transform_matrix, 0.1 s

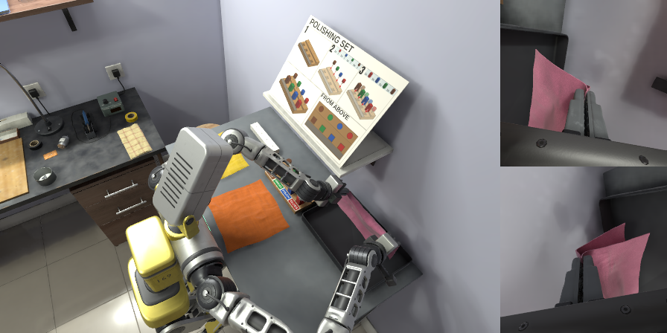R 610 -340 949, 83 6 -55, -55 0 -83, 2. L 608 -107 950, 83 -5 -56, 56 0 83, 2. Base. Camera 11 -500 1881, 30 55 -78, 88 -48 -1
right matrix: 0.048 -0.551 0.833 0.610 -0.998 0.001 0.058 -0.340 -0.032 -0.835 -0.550 0.949; gripper: 0.002
left matrix: 0.043 0.562 0.826 0.608 0.999 0.000 -0.051 -0.107 -0.029 0.827 -0.561 0.950; gripper: 0.002
base: 0.000 0.000 0.000

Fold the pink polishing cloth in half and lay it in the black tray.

right matrix: 0.048 -0.534 0.844 0.636 -0.998 0.000 0.057 -0.341 -0.031 -0.845 -0.533 0.941; gripper: 0.004
left matrix: 0.043 0.547 0.836 0.633 0.999 -0.002 -0.050 -0.107 -0.026 0.837 -0.547 0.942; gripper: 0.003
